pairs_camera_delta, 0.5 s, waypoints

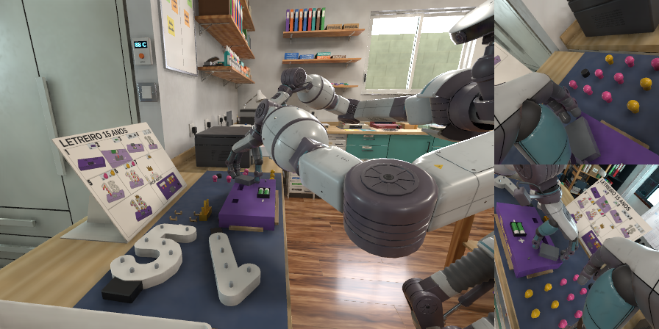R 112 -139 1005, 0 96 27, -84 14 -52, 50, tips 21 10 154, 21 106 155, 8 54 93. L -4 40 868, 0 96 26, 79 16 -59, 76, tips 21 -10 154, 33 -107 155, 9 -106 155. Base. Camera 354, 0 -96 -27

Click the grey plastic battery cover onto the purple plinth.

R: position x=+0 y=+0 z=+0 grip=+1 index index_x=+0 index_y=+0 index_z=+0 middle middle_x=+0 middle_y=+0 middle_z=+0 | L: position x=+1 y=+5 z=+1 rotation rx=+0.0 ry=+0.0 rz=+0.1 grip=-7 thumb thumb_x=+0 thumb_y=-5 thumb_z=+0 index index_x=+0 index_y=+3 index_z=+0 middle middle_x=+0 middle_y=+5 middle_z=+0 | base forward=+0 left=+0 turn_left=+0.0
